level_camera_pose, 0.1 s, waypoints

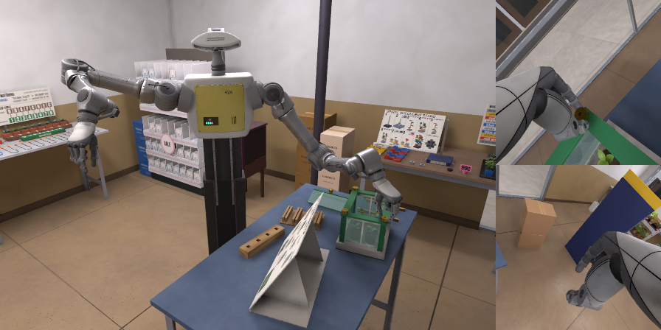R -547 411 1049, 0 100 0, -12 0 -99, 21, tips 14 24 134, 17 77 136, 7 47 80, -11 43 71. L 512 669 1110, 2 100 2, -62 -1 79, 8, tips 16 -33 134, 17 -67 135, 7 -47 75, -11 -44 66. Base. Camera 851, -1 37 93, 100 2 0
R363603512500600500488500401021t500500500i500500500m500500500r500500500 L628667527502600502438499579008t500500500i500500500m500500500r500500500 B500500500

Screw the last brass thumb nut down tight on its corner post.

R363603512500600500486500401021i500501500m500501499 L628667527501600501481499598000t502478493i503521492m500500498r500499497
